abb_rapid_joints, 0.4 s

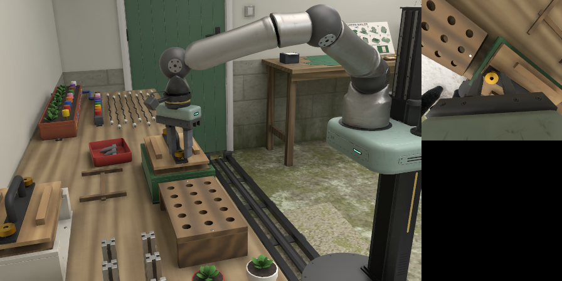R joints -37 60 -53 66 46 74 128, 681 135 122, 0 0 -100, 64 -76 0, 39. Torso joints 501. Camera 849 1090 486, -24 -91 -33, -96 26 -3
MoveAbsJ [-37.2,60.3,-52.9,66.0,46.3,73.9,127.7], vmax, fine, tool0;
g_MoveTo 39.2;
Set_torso [501.0];

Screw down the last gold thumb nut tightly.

MoveAbsJ [-34.1,57.4,-44.9,65.8,39.0,71.2,82.8], vmax, fine, tool0;
